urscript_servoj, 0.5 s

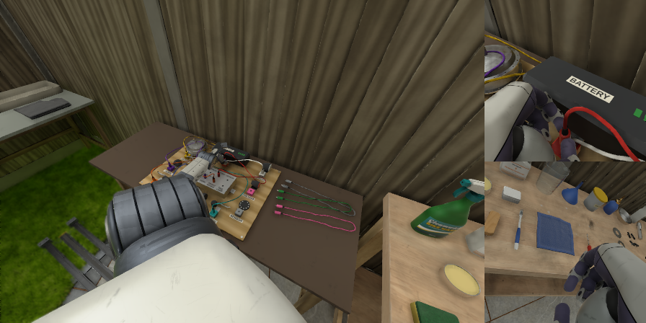R joints -46 70 68 124 79 -79 16, 392 -471 1202, 0 0 -100, 100 0 0, 6, tips 18 32 106, 18 62 108, 7 44 74, -10 40 66, -22 39 59. L joints -8 42 25 56 31 -24 64, 408 766 845, 58 -3 -81, -9 -100 -3, 2, tips 20 -35 106, 18 -58 108, 7 -44 64, -10 -43 56, -22 -42 51. Torso joints 841. Base. Head 58 43. Camera 93 70 1558, 38 62 -69, 85 -52 0
servoj([-0.7978, 1.2167, 1.1799, 2.1693, 1.3767, -1.3781, 0.2718]) # right
rq_move(238) # right
set_thumb([0.018, 0.032, 0.106]) # right
set_index([0.018, 0.062, 0.108]) # right
set_middle([0.007, 0.044, 0.074]) # right
set_ring([-0.010, 0.040, 0.066]) # right
set_little([-0.022, 0.039, 0.059]) # right
servoj([-0.1336, 0.7326, 0.4388, 0.9782, 0.5365, -0.4121, 1.1179]) # left
rq_move(250) # left
set_thumb([0.020, -0.035, 0.106]) # left
set_index([0.018, -0.058, 0.108]) # left
set_middle([0.007, -0.044, 0.064]) # left
set_ring([-0.010, -0.043, 0.056]) # left
set_little([-0.022, -0.042, 0.051]) # left
set_torso([0.841])
set_base([0.000, 0.000, 0.0000])
set_head([1.0196, 0.7592])

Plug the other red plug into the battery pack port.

servoj([-0.7976, 1.2174, 1.1804, 2.1698, 1.3771, -1.3788, 0.2728]) # right
rq_move(237) # right
set_thumb([0.018, 0.031, 0.106]) # right
set_index([0.018, 0.062, 0.107]) # right
servoj([-0.0487, 0.7146, 0.4510, 1.0090, 0.2824, -0.6603, 1.2090]) # left
rq_move(255) # left
set_thumb([0.020, -0.039, 0.104]) # left
set_index([0.019, -0.054, 0.106]) # left
set_ring([-0.010, -0.043, 0.057]) # left
set_head([1.0177, 0.7593])
